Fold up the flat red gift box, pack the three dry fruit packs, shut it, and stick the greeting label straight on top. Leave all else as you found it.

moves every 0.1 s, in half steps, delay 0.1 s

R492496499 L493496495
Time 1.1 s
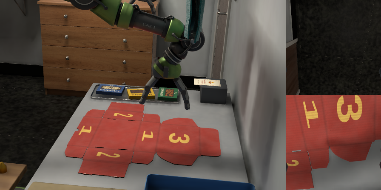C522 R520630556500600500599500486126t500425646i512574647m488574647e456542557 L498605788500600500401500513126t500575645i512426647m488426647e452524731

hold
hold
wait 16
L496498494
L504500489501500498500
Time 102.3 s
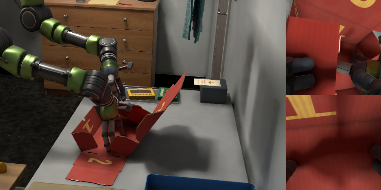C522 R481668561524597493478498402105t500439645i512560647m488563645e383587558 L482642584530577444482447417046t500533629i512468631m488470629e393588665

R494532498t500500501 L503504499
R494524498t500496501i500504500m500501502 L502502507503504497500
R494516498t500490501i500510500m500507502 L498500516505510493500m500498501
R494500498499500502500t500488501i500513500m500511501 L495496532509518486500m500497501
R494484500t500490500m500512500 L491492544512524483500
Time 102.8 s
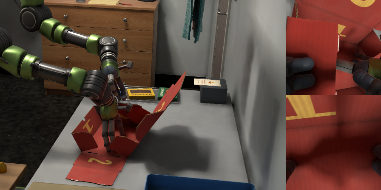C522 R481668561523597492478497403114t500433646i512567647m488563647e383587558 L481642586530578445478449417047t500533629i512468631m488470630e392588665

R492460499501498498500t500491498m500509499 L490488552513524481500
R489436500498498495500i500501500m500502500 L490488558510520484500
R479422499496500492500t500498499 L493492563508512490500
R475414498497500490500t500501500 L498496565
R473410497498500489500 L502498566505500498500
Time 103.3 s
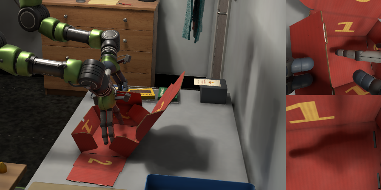C522 R479658561525596491478497402126t500423645i512574647m488575647e378588559 L480640598531578446461459418048t500533629i512468631m488467631e389588668

R476412496498500489500 L505500565m500501500
R480424497497500490500 L504500556
R484442497 L504500544502498501500
R488466498497500497500 L500500525
R494484500499500497500
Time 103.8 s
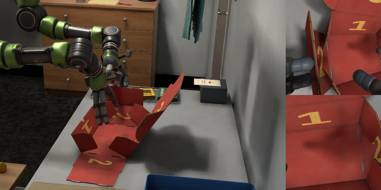C522 R475642560532594490478497402126t500425645i512574647m488574647e368589560 L481640610532579448461461417048t500533629i512468631m488468631e386588669

L499500504
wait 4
L497498501
R496498501 L495498502
L495498502
hold
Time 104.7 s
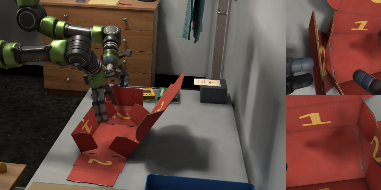C522 R474640560533594490478497402126t500425645i512574647m488574647e367589561 L481640611532580448462461416048t500533629i512468631m488468631e386588669

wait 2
Rt500498499i500502499m500502499
Rt500490495i500510495m500510495
Rt500480488i500520488m500520488
Rt500476484i500525484m500524484
Rt500481486i500520486m500520486
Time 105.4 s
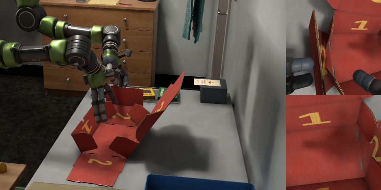C522 R474640560533594490478497402126t500416641i512582643m488583643e366589561 L481640611532580448462461416048t500533629i512468631m488468631e386588669

Ri500512491
hold
hold
R497500497
R491496478507498498500
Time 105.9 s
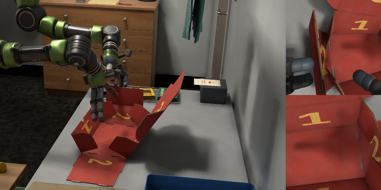C522 R474640560533594490478497402126t500397627i512602629m488602629e366589561 L481640611532580448462461416048t500533629i512468631m488468631e386588669

R482492454517494495500
R472488418526490492500
R462484391534486488500
R457482375538484488500 L498498499
R457482375540486489500
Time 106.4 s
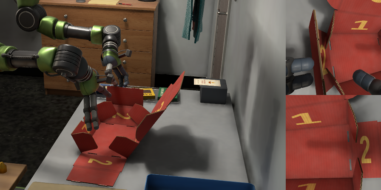C522 R469638545537592507485514402126t500397627i512602629m488602629e367589560 L481640611532579448462461416048t500533629i512468631m488468631e386588669

R462488389535494495500 L497498501
R470498411530504504500 L499498504
R478510441520516515500 L497498508503500499500
R483518464515524524500 L499496510
R488522481511530529500 L498496512
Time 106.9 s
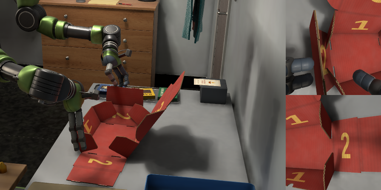C522 R463637525537588529484537408126t500397627i512602629m488602629e375588552 L481640612532580449461462416048t500533629i512468631m488468631e385589669

R488522485510532531500 L498496512
R489522488510534531500 L499498510
R489520488512534532500 L499498510
R489518488513534530500 L499498510502498501500
R491516488513534530500 L496496511
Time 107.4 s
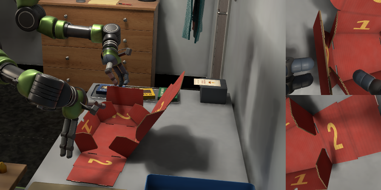C522 R460642522524593529456537418126t500397627i512602629m488602629e377588551 L481639614532580449461462416048t500533629i512468631m488468631e385589669

R491516490513534528500 L496496511
R492516493513534528500 L498496512
R491514495514536526500 L499496510
R493512495514536526500 L499496510502500501500
R495512496516536527500 L499496510
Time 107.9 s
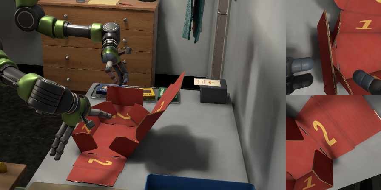C522 R458646520511593535427531439126t500397627i512602629m488602629e378587549 L481639616532580450462463415048t500533629i512468631m488468631e384589670

R497512497517536525500 L498496512
R498510495517536525500 L498498512
R499508497517536523500 L498498512503498499500
R501506498517536523500 L497496509
R501506498517536523500 L497496509
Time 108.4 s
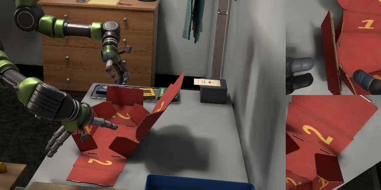C522 R458648519504589545409522466126t500397627i512602629m488602629e379587548 L480638618532581452463464414048t500533629i512468631m488468631e384589670

R503506497518536521500 L497496509
R505506498518536521500 L498496512
R508504496517538519500 L498496512502500501500
R510504497519538519500 L498496512
R511504498519538517500 L497498514
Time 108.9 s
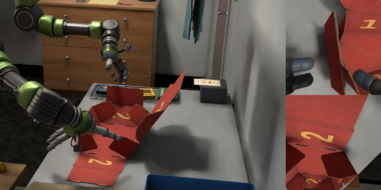C522 R459650519504583556401509495126t500397627i512602629m488602629e380587547 L480638621533582453463465414048t500533629i512468631m488468631e383589670

R515510499522534516500 L498500518502498501500
R523532512526528511500 L503504539
R533556526530518506500 L509514558504498499500
R537576547529510502500 L513534570502500501500
R537580557524504498500 L513556566499500502500
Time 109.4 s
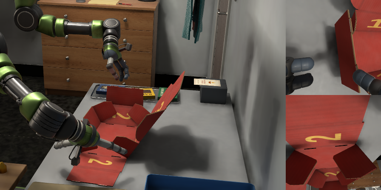C522 R465656521510571570401497516126t500397627i512602629m488602629e384585543 L481639628533583454464466413048t500533629i512468631m488468631e383589670

R528570561516502497500 L509566548494502504500
R516550552 L503566527492504504500
R505528534 L500544513
hold
hold
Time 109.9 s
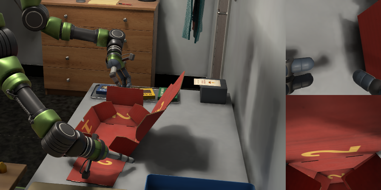C522 R470668532511564576402497517126t500397627i512602629m488602629e392582538 L483651636530581450463462415048t500533629i512468631m488468631e389588671

hold
hold
hold
hold
R499496502
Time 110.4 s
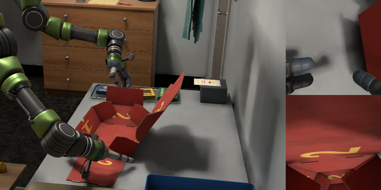C522 R470669532511564576402497517126t500397627i512602629m488602629e392582539 L483652636530581451463462415048t500533629i512468631m488468631e390588671

hold
R499496502
hold
hold
R501500504 L500498489496496505500t500509512i500491511m500492511
R501502509 L500496477490494509500t500517517i500487515m500487515
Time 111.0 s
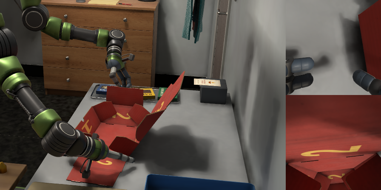C522 R470668532511564576402497517126t500397627i512602629m488602629e392582539 L483652636530582451463462415048t500533630i512468631m488467631e390588671

R503504516 L499492460484488516500t500518513i500480513m500481513
R503504520500498500500 L500490447480484521500
R505506523 L500488441478482522500t500508501i500491502m500491502
R505506521500498500500 L500490441478484522500t500505501
R505504521 L498494446477488517500
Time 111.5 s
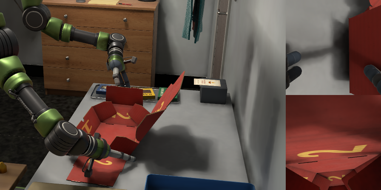C522 R471670536510564576401497516126t500397627i512602629m488602629e393582540 L483650626525578443478448418089t500553645i512447646m488447647e391588670

R504502518 L494500451476492513500t500503500
R502500518 L492504457476496508500t500502500
R502498518 L490506461475498506500
R500498517 L490506463475500504500
R501498515 L488510462477500505500
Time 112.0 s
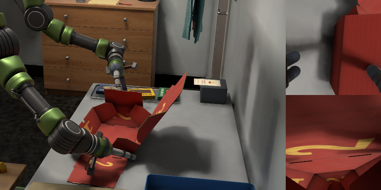C522 R472670539510564576401497516126t500397627i512602629m488603628e393583541 L482650615521569431487432428094t500556645i512446646m488446647e393588670

R499500508500500500500 L489512460480500503500
R501498504m500499501 L489514458480500503500
R499498502 L489516458482500502500
L490516461484500503500
Rm500498501 L490514463487500502500t500499500
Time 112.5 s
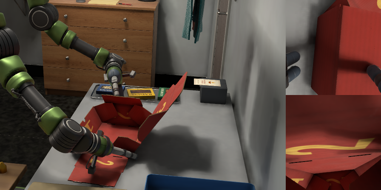C522 R472670541510564576401497516126t500397627i512602629m488603628e392583542 L480653606519558421489421439094t500557645i512446646m488446647e399587668

L491514465489500502500
L490512467491500501500
L492512470493500502500
L493508472496500501500
Rm500501499 L494506475
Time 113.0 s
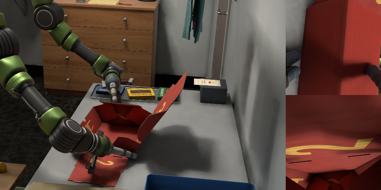C522 R472670541510564576401497515126t500397627i512602629m488601630e392583542 L479656599519552417490417445093t500556645i512446646m488446647e404586666

L493504478498500499500
L494502481
Rm500502498 L495500485
L496500488
hold
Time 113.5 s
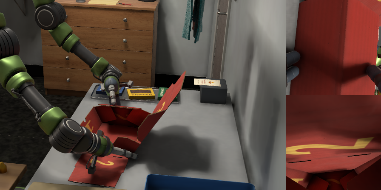C522 R472670541510564576401497515126t500397626i512602629m488601630e392583542 L478656594519551416490416447094t500556645i512446646m488444646e406585664

Rm500503498
L497502497497500501500m500503501
Rm500503498
Lm500504501
Rt500502501m500499500 Lt500499501
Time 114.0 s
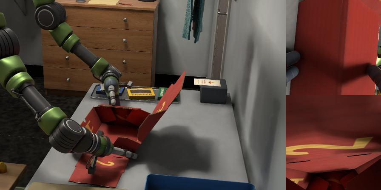C522 R472670541510564576401497516126t500396626i512602629m488605627e392583542 L478657593519551416490416447095t500557645i512446646m488443646e407585664

Ri500495503m500498502
R497498503t500501500i500487508m500497502 Lm500505501
R496496505t500499499i500487508 Lt500498500
Rt500501500i500500501m500497502
R496494505t500506505i500501500m500496503 Lm500506501
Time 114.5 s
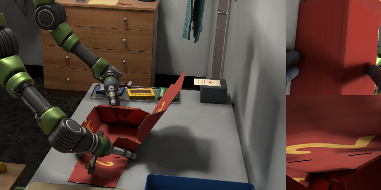C522 R473670540511564576401497517126t500399628i512592635m488603628e392583542 L478657593519551416490416447095t500557646i512446646m488444646e407585664

R498494506t500513509i500497502m500493505
R498494506t500517511i500490505m500490507
R498494506i500491505
Rt500519510i500488505m500487508 Lm500507502
R495498509t500519509i500488505m500485508
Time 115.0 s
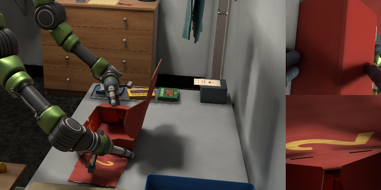C522 R473668540511564576401497517126t500408634i512586639m488596633e391583542 L478657593519551416490416446094t500556646i512446646m488444646e407585664

Ri500489505
Rt500516507i500488505 L499498497
Rt500514507i500486506m500495503 Lm500508501
Ri500485506m500497502 Lm500509501
Ri500485506m500498501 Lt500490500i500510500m500509500
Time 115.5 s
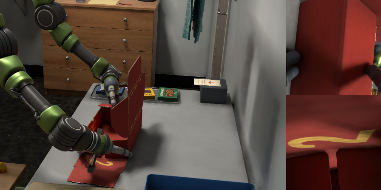C522 R473668540511564576402497517126t500415638i512581641m488586638e391584543 L478657594519552416490416446094t500556646i512446646m488443646e406585664

Ri500484506 Lt500478500i500520500m500520501
Ri500483506 Lt500480500i500515502
R497500509i500482507 Lt500489500i500512503m500519501
Rm500499501 Lt500499500i500510503m499516501
Ri500481507m500499500 Lt500502500i500511503m499514501
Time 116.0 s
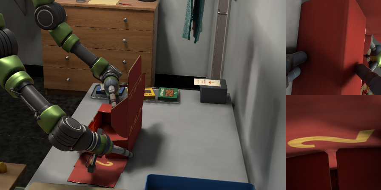C522 R473668539511564576401497517126t500414638i512581642m488586638e391584543 L478657594519552417490417446072t500540646i512455648m488446646e406585664

Ri500480507 Li500513502m499511501
Rt500513506i500479507m500500499 Li500512501m499510500
hold
hold
Rt500511505m500488506 L495500490510500495500
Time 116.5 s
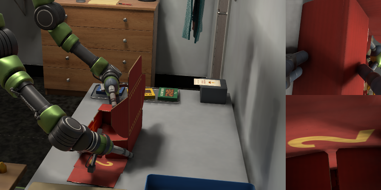C522 R473668539511564576402497517126t500414638i512580642m488587637e391584542 L478657594519552417490417445073t500542646i512456650m488448647e406585664

L493502489524498492500
L492504487536496487500
Ri500481506m500492504 L493504489536496487500
L496502492527498490500m500508500
Rt500511506i500483506 Li500510501m500510500
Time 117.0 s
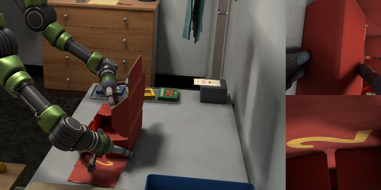C522 R472668540510564576401496516126t500413637i512578643m488583639e391583542 L477658593525567430487431429070t500543646i512458650m488452647e396587666

L499500497503500499500i500511501m500511500
Lm500511499
Rm500492505 L499498497t500498500i500511501m500511499
Li500511501m500511499
Ri500483506m500491505 Lt500490499i500501497m500508500
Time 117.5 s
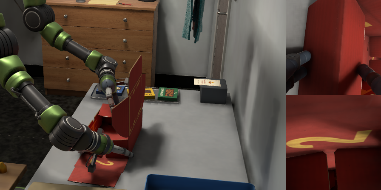C522 R472668540510564576401496516126t500412637i512578643m488583640e391583542 L477659593526569433486434426068t500543646i512460652m488456646e394588666

Lt500479500i500513498m500516501
Rt500511506i500486505
Rt500509505i500488504m500492503 Lt500487500m500517500
Rt500509505i500490504m500493503 Lt500497501i500511499
Rt500508505i500492503m500494503 Li499509498m499515499
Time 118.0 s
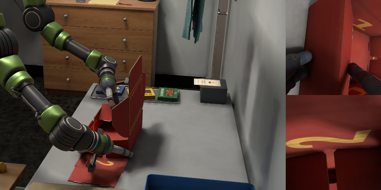C522 R472668540510564576401496516126t500412637i512578643m488583640e392583542 L478659593526570433486434426051t500528647i512462651m488457647e394588666

Ri500493503 Lm499514499
hold
Rt500507504i500495502m500495502
Rt500505503i500498501m500499501
Rt500504502i500499500m500501500
Ri500501499m500502499
Rt500503502
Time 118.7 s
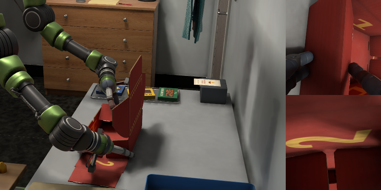C522 R473668540510564576401497516126t500411636i512580642m488585639e391583542 L477659593526570433486434426051t500529648i512463650m488458647e394588666

R497500509t500505503
Rt500507504i500496502m500497501
Rt500512506i500492504m500492504 Li500507499
Rt500513507i500490505m500491505 L499496497499500497500i500508498
Rt500513507i500489505m500491505 L499500497508498494500i500509498
Ri500489504m500492504 L499504497519496490500
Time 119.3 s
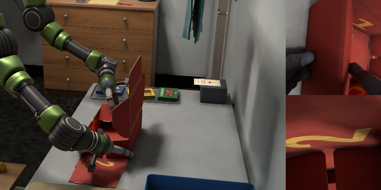C522 R473668540511564576402497517126t500411636i512581642m488584640e391584543 L477659593526570433486434426050t500529648i512465649m488459647e394588666

Rt500510505i500490503m500493503 L499506497524494485500
Rt500509505i500492503m500495503 L499506497527494484500m500509499
Rt500508505i500494503m500496502 L499506497529494485500
Rt500511506i500492504m500494503 L498506499529494485500
Ri500491504m500493503 L498502499521496488500i500505499m500507499
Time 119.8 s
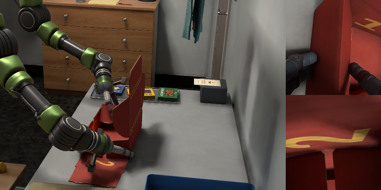C522 R473668540510564576401496517126t500410636i512580642m488584640e391584543 L477661593535577447484449415045t500529648i512469648m488464647e389588667

Rt500509505i500492503m500495503 Li500506499m500508500
Rt500508505i500493503m500496502 Li500506498m500509500
Rt500507504i500494502m500497501 Lt500498500i500507498m500510500
Ri500496502m500498501 L500498500i500507498m500510499
Rt500506504i500497501m500499501 Lt500497500i500507498
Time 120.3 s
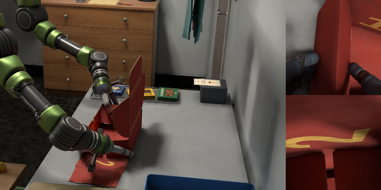C522 R473668540510564576401496516126t500410636i512580643m488583640e391584543 L477661593539580455483458411042t500529648i512472647m488468647e387588667

Rm500499501
Rt500507504m500497501
Rt500506503m500498501
Rt500505503i500498501m500499500
Rt500506503 Lt500480497i500510502m500514500
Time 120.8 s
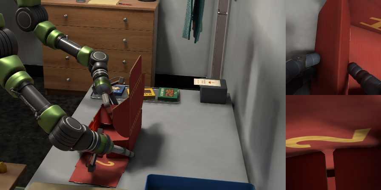C522 R473668540511564576401497517126t500410636i512581642m488584639e391584543 L477662593539580455483459411039t500528648i512474646m488469647e387588668

Rt500508505i500495502m500497502 Li500509502m500512501
Rt500510505i500493503m500494503
Rt500512506i500490504m500492504 Lt500494499i500508499m500511499
Rt500511506 Lt500496499i499510498m499513498
Ri500490504m500492504 Lm499512498
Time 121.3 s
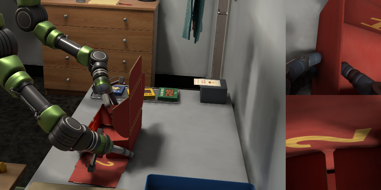C522 R473668540511564576401497517126t500411636i512581642m488584640e391584543 L477661594539581456483459410025t500516648i512476649m488471649e386588668

Rt500512507i500488505m500491505 Lt500496499i499509499m499512498
hold
Rt500512506m500492504
Rt500510505i500491503m500493503
Rt500508505i500494503m500496502
Rt500507504i500494502m500497501
Rt500510506i500492503m500495503
Rt500509505i500492503
Ri500493503m500495503 L501500498503500497500
L500506500514500490500
Rt500508505i500494503m500496502 L501510504524498485500
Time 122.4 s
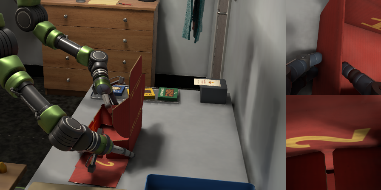C522 R473668540510564576401496517126t500409636i512580642m488584640e391583543 L477661594540581456483460410025t500516648i512476650m488472649e386588668

L499512508530496481500
Ri500495502 L501512509527496484500
Rt500507504i500497501m500498501 L499510508517498489500m500508499
Rt500506503i500499500m500500499 Lt500494498i500504499
Rt500505503i500500499m500502499 Li500503499m500507500
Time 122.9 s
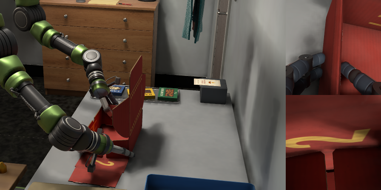C522 R472668540511564576401496517126t500409636i512580643m488584640e391583543 L477663595550582472481479404020t500517648i512481649m488479649e384589668

Rt500505503i500499500 Li500502500m500507500
Rt500507504i500496502m500498501 Lt500493498i500504500
Rt500512506i500491504m500492504 L499504502502500501500t500513498i500481498m500484497
Rt500513507i500489505m500490505 L501506503504500499500t500510496i500488497m500490496
Rt500511506m500491504 L501508503508500496500t500500494i500497495m500499495
L503506503510500495500
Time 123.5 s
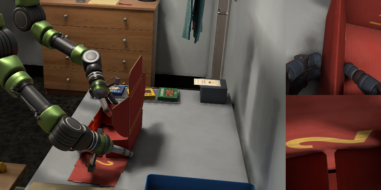C522 R472668540511564576401497517126t500412637i512580642m488584640e391584543 L477663595550582473481480404030t500522647i512475649m488474648e384589668

Rt500509505i500492503 L503508503513498494500t500493496m500505498
Rt500507504i500495502 L504508501515498495500t500496497i500502498m500502498
Rt500506503i500498501m500494503 L504510501515500493500t500498497i500501498
Rt500504503i500501500m500496502 L504510501515500493500m500501498
Rt500504502i500502499m500497502 L503512503515500493500t500499498i500500498m500501498
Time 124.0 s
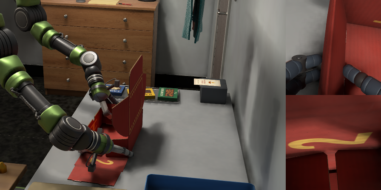C522 R472668541510564576401497516126t500413638i512577644m488583640e391584543 L479665595554582481481490402027t500521640i512476643m488476643e385588667

Rt500503502i500503499m500498501 L506510502515500493500t500498498i500500498m500501498
Rt500502501i500503498m500499500 L506510502515500495500t500498498i500500498m500501498
Ri500504498m500501500 L503508503512500496500t500498497i500500498m500500498
L501506503t500490487i500515483m500515483
Rt500501501m500501500 L499504502505500498500t500486482
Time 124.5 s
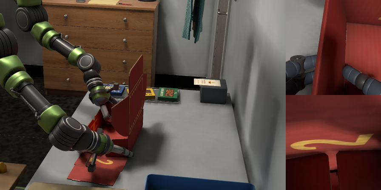C522 R472668541510564576401497516126t500413638i512581642m488585639e391584543 L480667595557581490481502402027t500520637i512476640m488476641e387588666

Rt500502501m500501499 L499502502t500488485i500512487m500512487
Rt500501501 Lt500479488i500519493m500518493
Lt500482492
Lt500483494
Ri500501499 Li500517492
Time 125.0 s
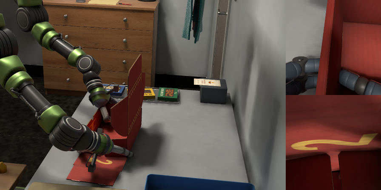C522 R472668541510564576401497516126t500413638i512583641m488589637e391584543 L480668596558581493481504402012t500513628i512484632m488484632e387588665

hold
hold
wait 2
Rt500501500m500499500
Rt500499500m500501500
Rt500498498i500502498m500502498
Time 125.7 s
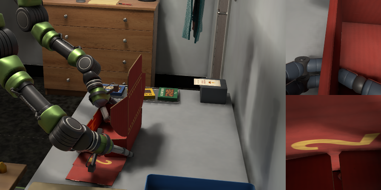C522 R472668541510564576401497516126t500413638i512584640m488589637e391584543 L480668596558581493481505402010t500512630i512485632m488485632e387588665

Rt500496497i500504497m500503497
Rt500495496i500505496m500504497
Rt500487491i500513492m500512493
Rt500487491i500514492m500512493
Ri500512493m500508495
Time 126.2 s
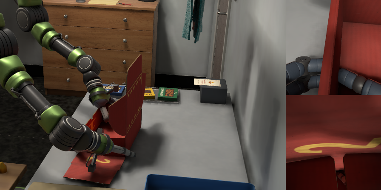C522 R472668541510564576401497516126t500404632i512593634m488599631e391584543 L480668596558581492481505402008t500512630i512486632m488487632e387588665

Rm500501499
hold
R498498499
hold
R498498495
R498498489
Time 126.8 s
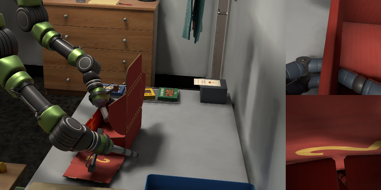C522 R472668540510564576401497516126t500397627i512602629m488602629e391584543 L480668596558581492481504402008t500512630i512487632m488487632e387588665

R495496473
R491494452
R488490432
R486484419
R487480421
